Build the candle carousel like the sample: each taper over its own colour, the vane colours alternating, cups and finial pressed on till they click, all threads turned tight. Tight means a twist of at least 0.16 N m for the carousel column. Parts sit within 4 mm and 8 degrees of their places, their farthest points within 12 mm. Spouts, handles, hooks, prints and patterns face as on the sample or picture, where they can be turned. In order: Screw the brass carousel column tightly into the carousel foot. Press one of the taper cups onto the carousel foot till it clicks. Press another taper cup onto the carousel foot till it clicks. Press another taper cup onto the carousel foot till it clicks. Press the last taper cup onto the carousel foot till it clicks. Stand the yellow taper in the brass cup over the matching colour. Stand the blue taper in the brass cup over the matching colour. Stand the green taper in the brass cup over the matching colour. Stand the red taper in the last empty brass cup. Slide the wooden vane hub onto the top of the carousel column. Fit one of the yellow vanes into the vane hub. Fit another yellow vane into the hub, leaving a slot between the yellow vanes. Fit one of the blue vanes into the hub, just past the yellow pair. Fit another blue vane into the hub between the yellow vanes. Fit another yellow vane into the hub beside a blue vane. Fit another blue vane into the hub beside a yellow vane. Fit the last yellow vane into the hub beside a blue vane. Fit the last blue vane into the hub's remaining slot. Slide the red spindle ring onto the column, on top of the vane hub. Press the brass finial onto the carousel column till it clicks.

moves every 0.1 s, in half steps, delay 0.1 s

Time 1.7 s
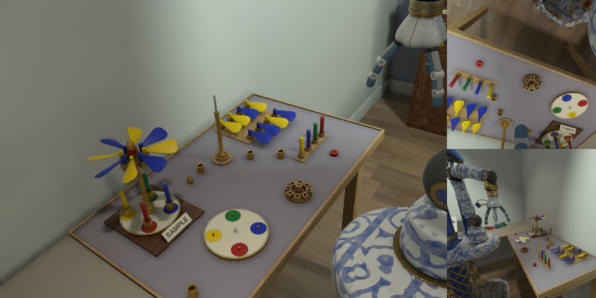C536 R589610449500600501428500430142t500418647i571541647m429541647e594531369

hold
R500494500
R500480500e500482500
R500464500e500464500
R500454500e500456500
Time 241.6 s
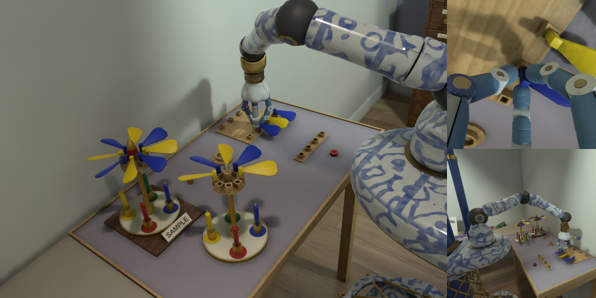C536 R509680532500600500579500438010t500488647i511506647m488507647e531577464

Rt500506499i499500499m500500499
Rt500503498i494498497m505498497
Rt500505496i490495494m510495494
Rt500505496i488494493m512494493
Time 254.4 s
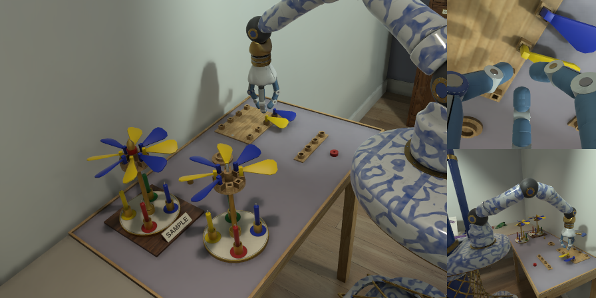C536 R515671539500600499578499437019t500482647i515509647m485509646e572569497

R501506503502500501500
hold
hold
hold
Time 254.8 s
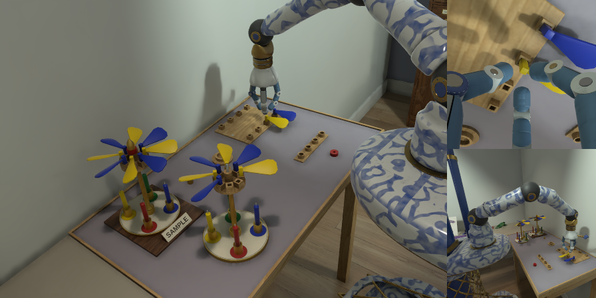C536 R516673541500600500578500438019t500482647i515509647m485509646e574572499

hold
R499500497
hold
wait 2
R498514499
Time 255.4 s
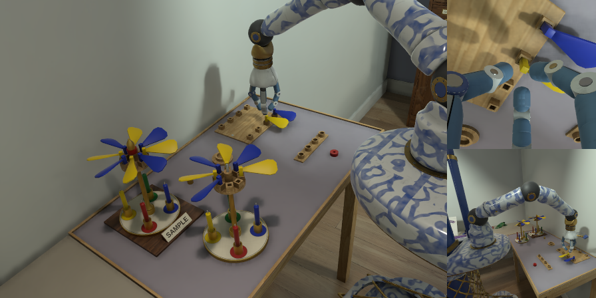C536 R516673541500600500578500438019t500482647i515509647m485509646e574572499

R499530497
R501532498
R500524500
R500512500
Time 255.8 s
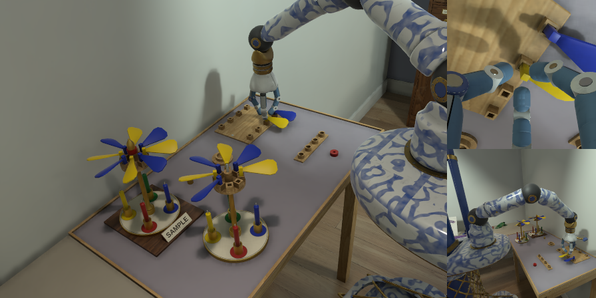C536 R516678540500600500578500438019t500482647i515509647m485509646e573574500

hold
R502500501
Rt500503500i497498500m502499500
Rt500505500i495497500m504497500
Rt500505500
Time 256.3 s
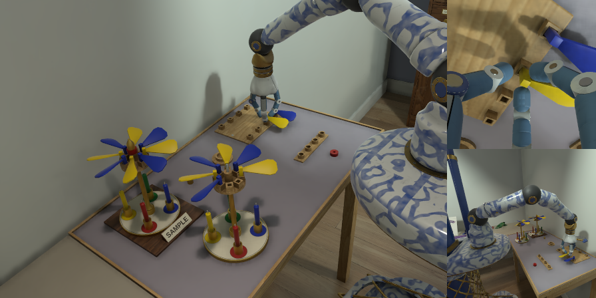C536 R516680540500600500578500438019t500482647i515508647m485509646e573576500

Rt500505500i495497500m504497500
Rt500505500i495497500m504498500
Rt500505500i499500499m504498500
Rt500505500m500501500
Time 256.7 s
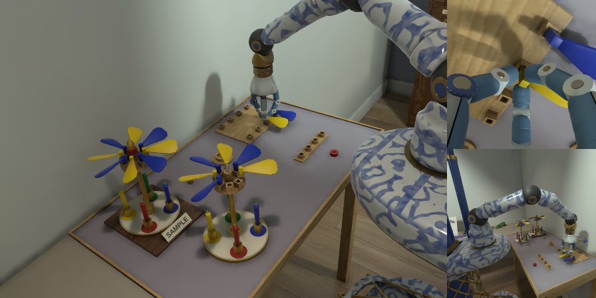C536 R516680540500600500578500438008t500489647i510505648m489506647e573575500

Rt500505500m500501499
Rt500502499i494497498m505498498
Rt500504497i490495496m509495496
Rt500504496i489494495m511494495
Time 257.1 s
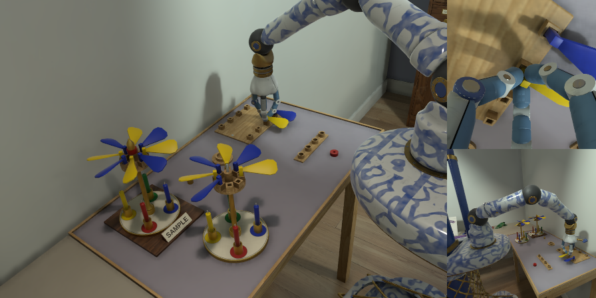C536 R516680540500600500578500438005t500493647i511506647m489506647e573575500

Rt500504497i491496496m508496496
hold
hold
R500480500
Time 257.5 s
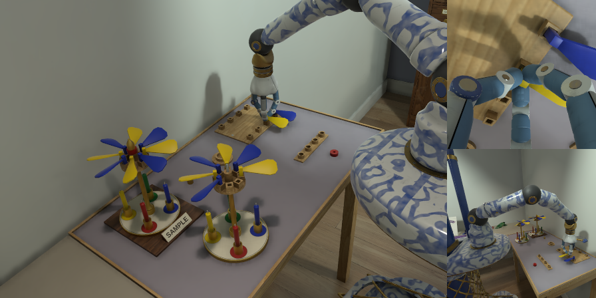C536 R516680540500600500578500438003t500493646i510504647m490505647e573576500

R500460500
R499456497
R499460494
R494456477
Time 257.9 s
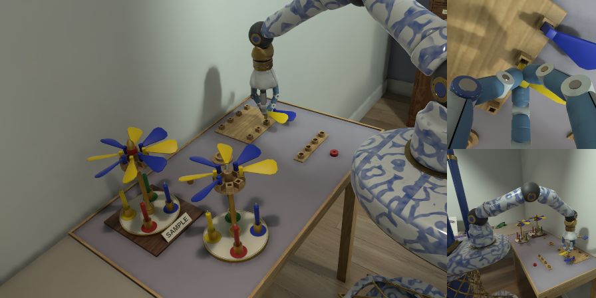C536 R516674540500600500578500438003t500493646i510504647m490505647e574571499

R491448456
R487434429
R485424411i490496495m509496496
R481422398i489496494m510496495
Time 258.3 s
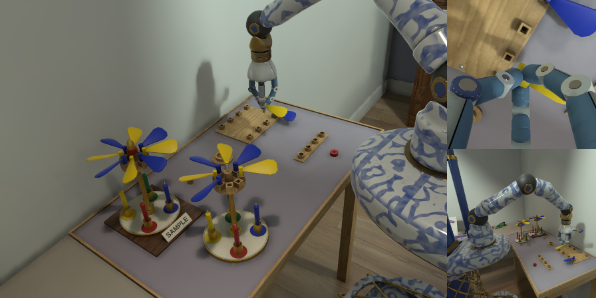C536 R514663531499600500578501438003t500493646i510504647m490505647e575560494

R483426392499504497500t500505497i488495493m511495494
R484432391499512497500
R485438386500520500500
R483440381500526500500t500505498i489496494
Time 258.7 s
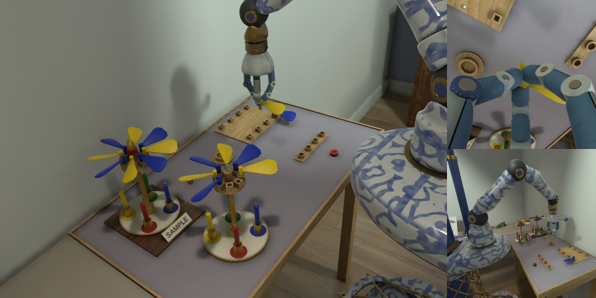C536 R510647509500600501576501435002t500493645i509504646m490504647e576544482

R483444381500530500500
R482448380498532499500
R482454380497530501500
R480458378499530502500
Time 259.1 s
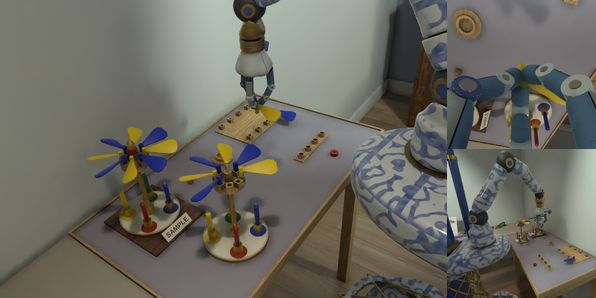C536 R507634483500600502560502420002t500493646i509504646m490504647e576531466

R480460376500530500500
R480466376500530500500
R477470376500530500500
R474474374500530500500
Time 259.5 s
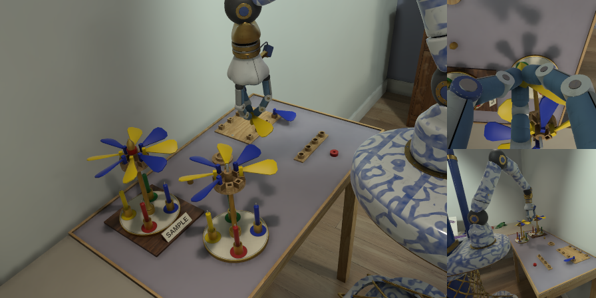C536 R502626456500600503541503409002t500493646i509504646m490504647e574525452

R469480373499530502500
R463490379501530503500
R460502387501528503500
R459522410499520502500
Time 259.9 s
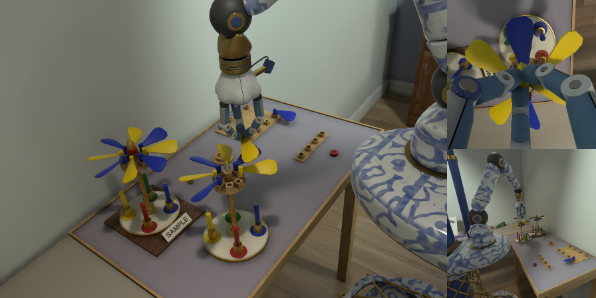C536 R496622429500600504519504402002t500493646i509504646m490504647e568525443

R465536441499512502500
R477542470
R489540488500504500500
R497524498t500503498i490497495m510497495
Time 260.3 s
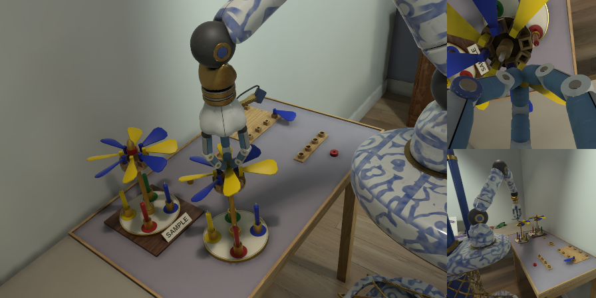C536 R488628415500600504509504400002t500493646i509504646m490504647e557530439

Rt500502499i491497496m508497496
hold
hold
hold
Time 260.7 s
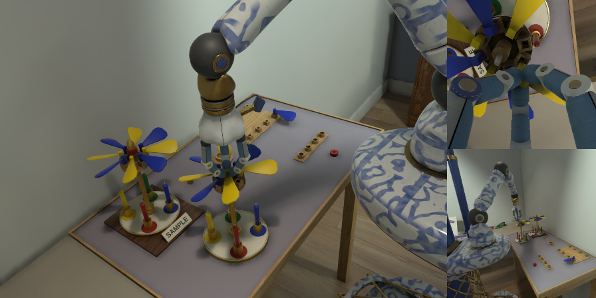C536 R488632414500600504508504400003t500493646i509504647m490504647e555532439

hold
hold
R501500503
hold
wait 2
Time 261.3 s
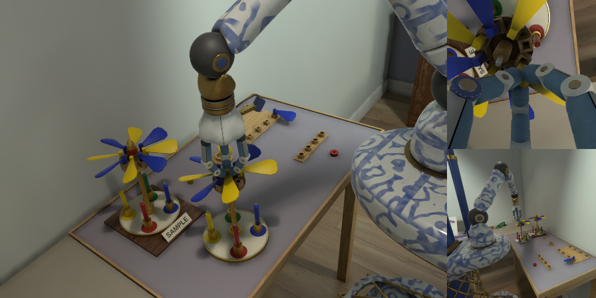C536 R488632415500600504508504400003t500493646i509504647m490504647e555532439

R502504497
R502510497501502498500
R501512498
R501512498
R501512498504500501500
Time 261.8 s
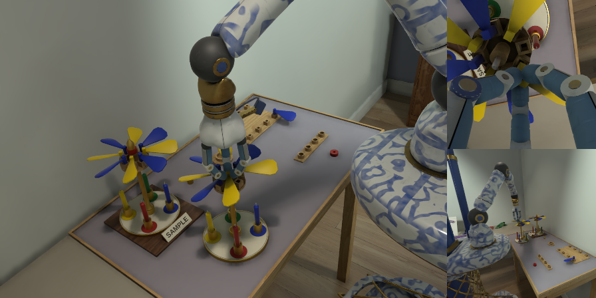C536 R488633414501600505507505400003t500493646i509504647m490504647e554532439

R498512499511500502500
R498508499509500501500
Ri490496495
Rt500504498i489496494m510497495
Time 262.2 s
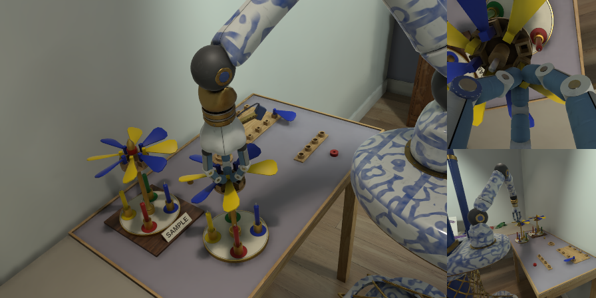C536 R488635414500600509507509401003t500493646i509503647m490504647e553533437

Ri488496493
Ri490497495m508497496
R502500501504496501500t500501500i497499499m503499499
R503500499506494502500t500499500i501500500m499500500
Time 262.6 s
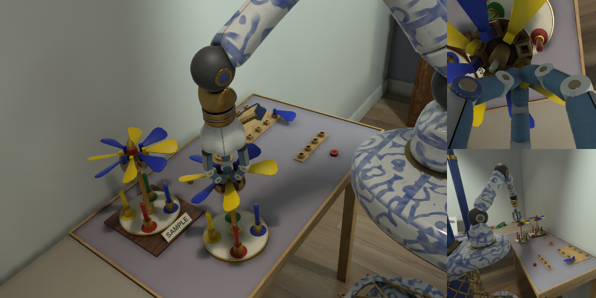C536 R488636414500600510507510401002t500493646i509503646m490504647e553533437

R502500497508494503500t500498500i501501500m499501500
R501500498509496501500t500498500i502501500m499501500
R501498496509500501500t500497500i502502500m498502500
R499498494508504503500t500494500i505504500m496504500
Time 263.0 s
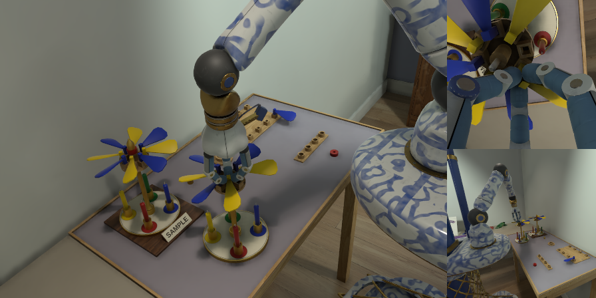C536 R489636414499599515511515402006t500491646i511503647m488504647e553532435

R501496496t500494500i504504500
R501490496t500495500i502503500m499502500
R501480498m500501500
R500474500497500498500t500502501i497499500m503499500
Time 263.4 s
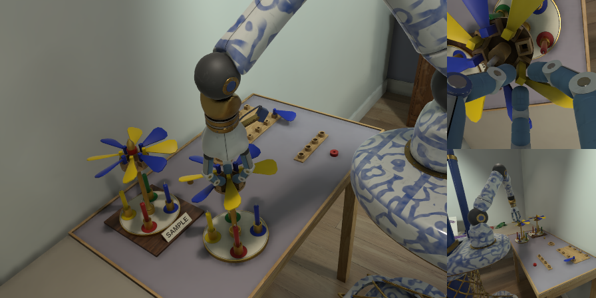C536 R488634413498598519509519402016t500485646i515507647m485508647e553532433

R501482503494500498500t500504501i495498500m505498500
R499492504491500499500t500505500
R501500503491500499500t500506500i495498500m505498500
R499504504493500500500t500506500i495497500m505497500
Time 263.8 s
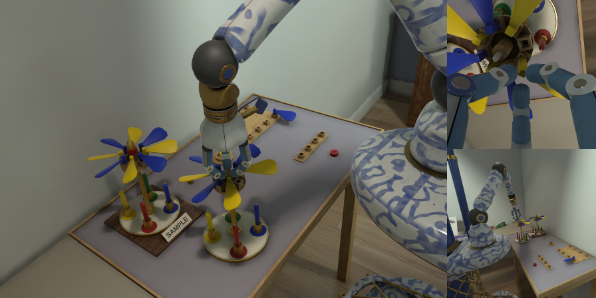C536 R488631413498599515509515401009t500488647i511506647m489506647e555531434

R499512504496500499500t500505500i495497500m505497500
R500520507t500505500i495497500m505497500
R500532507498500499500t500504498i496498498m504498498
R500540507t500506497i494497496m506497496
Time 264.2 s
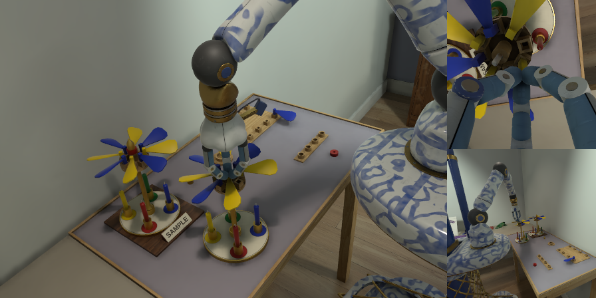C536 R488633414499599511509511401000t500492648i507504648m492504648e554532436

R500532507t500508496i492496495m508496495
Rt500509496i490496496m510496496
hold
hold
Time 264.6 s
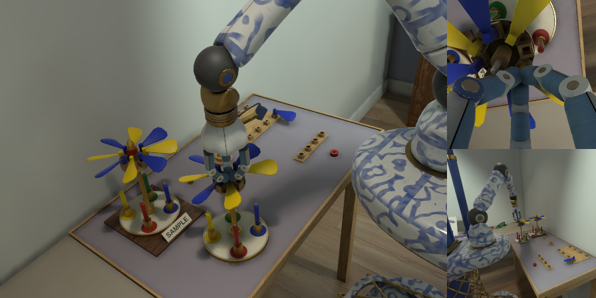C536 R488636414498599510509510401000t500493647i507502646m492503646e553532437

R501502503
R499482504
R501464510500502500500
R504452522499506502500t500508496i490494494m509495494
